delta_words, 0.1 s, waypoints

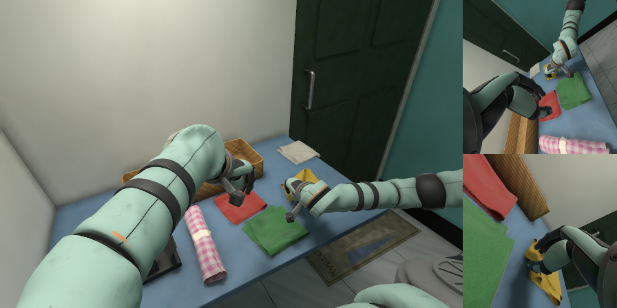R 152 566 575, 9 92 38, -30 -34 89, 26, tips 13 20 105, 18 59 105, 3 60 105. L -9 364 383, -4 99 10, -60 6 -80, 23, tips 12 -22 105, 18 -57 105, 4 -57 105. Base. Camera 1370, -5 56 83, 100 8 0

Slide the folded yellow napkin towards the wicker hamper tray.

R down 7 tipnear 1 open 2t500498500i500501500m500501500 L away 1 tipaway 0 open 1t500500500i500500500m500500500 B500499500
